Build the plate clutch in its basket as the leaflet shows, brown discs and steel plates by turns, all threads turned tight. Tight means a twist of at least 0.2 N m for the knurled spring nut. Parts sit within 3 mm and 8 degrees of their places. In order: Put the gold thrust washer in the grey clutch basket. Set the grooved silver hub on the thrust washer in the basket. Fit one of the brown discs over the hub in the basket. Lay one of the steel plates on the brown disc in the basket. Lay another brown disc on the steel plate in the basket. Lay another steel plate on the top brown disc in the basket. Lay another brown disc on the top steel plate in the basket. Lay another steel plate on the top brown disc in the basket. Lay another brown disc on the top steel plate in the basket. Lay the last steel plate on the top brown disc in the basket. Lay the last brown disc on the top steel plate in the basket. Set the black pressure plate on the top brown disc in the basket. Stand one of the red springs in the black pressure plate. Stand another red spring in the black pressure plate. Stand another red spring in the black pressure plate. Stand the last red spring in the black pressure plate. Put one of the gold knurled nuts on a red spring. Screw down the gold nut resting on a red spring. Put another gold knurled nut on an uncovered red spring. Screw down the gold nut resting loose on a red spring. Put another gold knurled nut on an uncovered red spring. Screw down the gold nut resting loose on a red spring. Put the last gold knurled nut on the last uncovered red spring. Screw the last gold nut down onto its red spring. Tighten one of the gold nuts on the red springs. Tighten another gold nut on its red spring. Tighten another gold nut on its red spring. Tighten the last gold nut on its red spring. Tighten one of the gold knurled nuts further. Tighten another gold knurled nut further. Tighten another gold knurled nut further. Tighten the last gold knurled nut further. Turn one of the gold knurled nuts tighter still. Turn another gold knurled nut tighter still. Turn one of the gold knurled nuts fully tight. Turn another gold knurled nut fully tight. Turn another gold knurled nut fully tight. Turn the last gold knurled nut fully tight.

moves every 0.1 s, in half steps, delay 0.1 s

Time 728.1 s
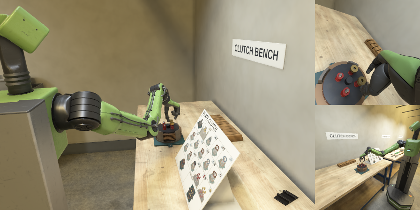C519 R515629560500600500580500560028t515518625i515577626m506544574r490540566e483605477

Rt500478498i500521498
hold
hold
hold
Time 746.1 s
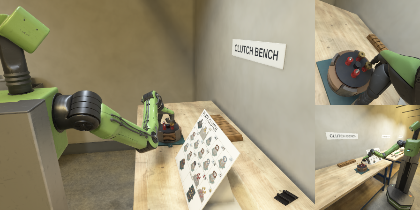C519 R507636552501600500581499559074t515488623i513611621m506544574r490540566e482615468

R491494484i501491503
R495486487500504500500i502492503
R504474501i502496501
R515470517500500500500i502501500
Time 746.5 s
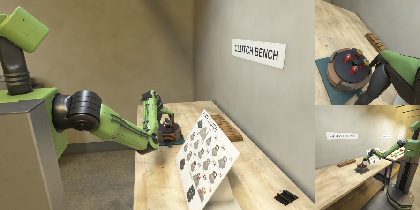C519 R506635549501600500583499556069t515488623i514601625m506544574r490540566e483616467

R530472537500496500500i501504499
R540482551499494502500i501505499
R538488547499494502500
R528490533
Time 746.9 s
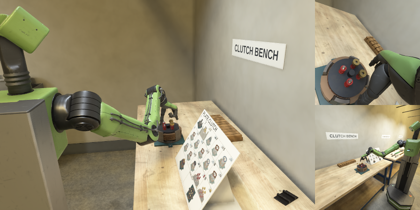C519 R513630557500600499581501558072t515488623i515605624m506544574r490540566e483609473

R516494516503498499500
hold
hold
hold
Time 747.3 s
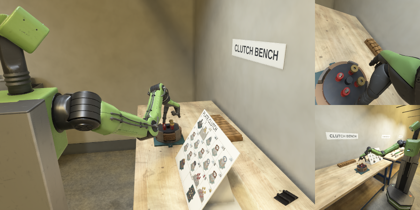C519 R515629560500600500581500559072t515488623i515606624m506544574r490540566e483605477

hold
hold
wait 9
R486506481500502500500
R471512461498506499500
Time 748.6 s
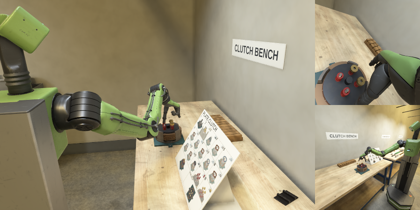C519 R515629560500600500581500559072t515488623i515606624m506544574r490540566e483605476

R463518448498506499500
R463520451500506500500
R476530467
R487534487
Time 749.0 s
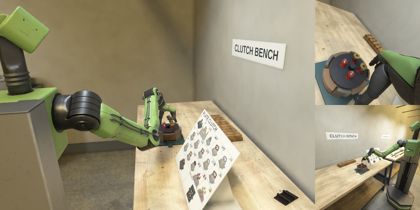C519 R508633550501600500583499555072t515488623i515606624m506544574r490540566e484613469

R487524498499496502500
R478510500
R476500500500494500500
R477500502500494500500
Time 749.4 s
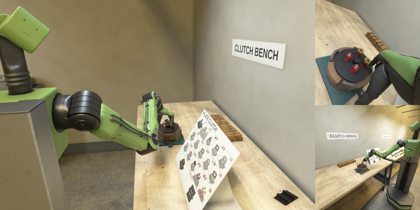C519 R505637549501600499582500557072t515488623i514607623m506544574r490540566e483616466

R479500505500494500500
R482498509502494501500
R483498515502494501500i505498501
R485500519500492500500
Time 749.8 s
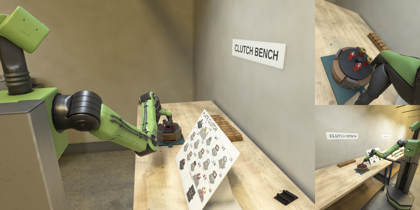C519 R503637549500600500581500559072t515488623i511606623m506544574r490540566e482617466

R484500523499492502500i508499501
R489502527499492502500i508503500
R495504528i508506499
R505502521500496500500i504508498
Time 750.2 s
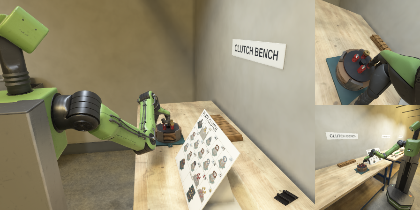C519 R501637552499600499579501562068t515488623i517599625m506544574r490540566e480617468

R510500514i502508497
R510498510i499504499
R513498506i498503499
R515500503501502498500i497500499
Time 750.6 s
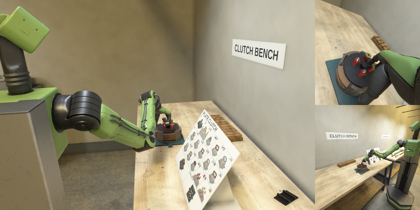C519 R502637555499600499578501563073t515488623i520608623m506544574r490540566e479615470

R514500497501504498500i499498500
R514500493500506500500i496500499
R515502488
R513502485498506499500i493503498
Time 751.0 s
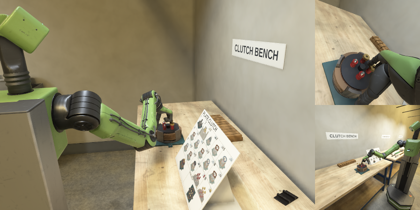C519 R504637555500600500579500562070t515488623i521603625m506544574r490540566e480614470

R512502479498508499500i492505497
R512502475
R512502472497510501500i490505497
R510502468i488503497
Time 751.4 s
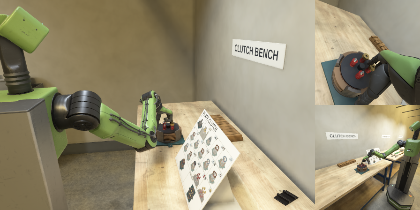C519 R504637554501600500579499561072t515488623i523605624m506544574r490540566e481615469

R507502468i486501497
R505500467i484499498
R504500469500508500500i483496499
R500500471500506500500i482494500
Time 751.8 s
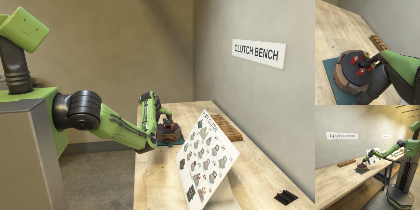C519 R503637553501600500579500561075t515488623i524612621m506544574r490540566e481616468

R498498474499506502500i481491501
R497498479499506502500i482489501
R501500484499504502500i483490501
R507502490499504502500i485492500
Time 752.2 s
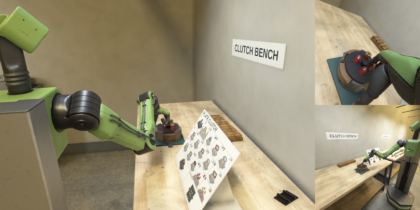C519 R500636552500600501578499563071t515488623i517605624m506544574r490540566e480617467

R508502498499502502500i492500498
R502498511i497504498
R499500516500498500500i498508497
R501498517i498511496
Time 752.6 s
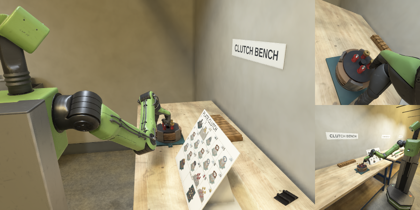C519 R501637552499600500578501562067t515488623i511596626m506544574r490540566e480617468

R503490517502498501500i499513496
R505482518502498501500i500515495
R514472519i501517494
R529466515501502498500i501517494
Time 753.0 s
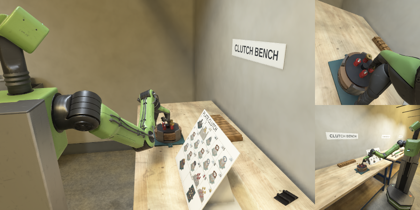C519 R501635556499600500577501564071t515488623i512604624m506544574r490540566e479615471

R549472514499506497500i503504498
R563480518499506497500i503497501
R558486518501506498500i502494503
R544490510500506500500
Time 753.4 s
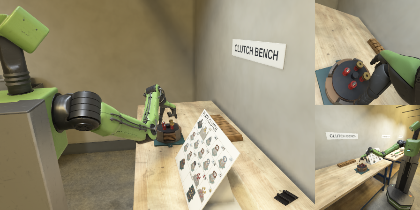C519 R511630559500600500579500561073t515488623i515609622m506544574r490540566e481608475

R522494503
R507498500
hold
hold
hold
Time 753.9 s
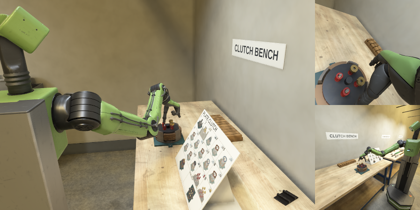C519 R516629560500600499580501560072t515488623i515606624m506544574r490540566e483605477

hold
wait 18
R498504503t500510502i500496502
R497508505501498498500t500518502i500488502
R495506504t500516501i500489501
